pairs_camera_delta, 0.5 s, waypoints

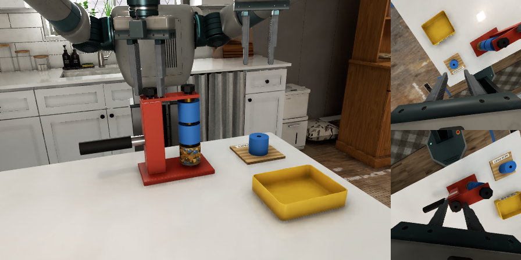R -109 -94 725, 2 94 35, 96 8 -26, 46. L 162 -182 785, 2 94 35, -100 -1 8, 52. Base. Camera 388, -2 -94 -35

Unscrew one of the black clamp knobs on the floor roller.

R: position x=+0 y=+0 z=+0 rotation rx=+1.4 ry=+50.5 rz=+19.3 | L: position x=+0 y=+0 z=+0 | base forward=+0 left=+0 turn_left=+0.0
